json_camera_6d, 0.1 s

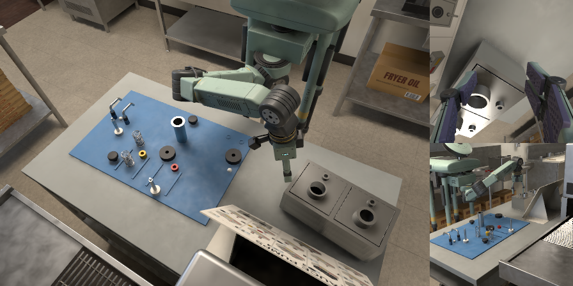R 198 63 799, 25 58 77, 1 -80 60, 66. Base. Camera 1774, -5 -59 -81
{"arm": {"position": [0.198, 0.063, 0.799], "rotation": [-0.969, 0.138, 0.207, 0.014, -0.801, 0.598], "gripper": 0.066}, "base": [0.000, 0.000, 0.000]}

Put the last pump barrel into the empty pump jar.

{"arm": {"position": [0.152, 0.039, 0.821], "rotation": [-0.967, 0.146, 0.211, 0.005, -0.810, 0.586], "gripper": 0.066}, "base": [0.000, 0.000, 0.000]}
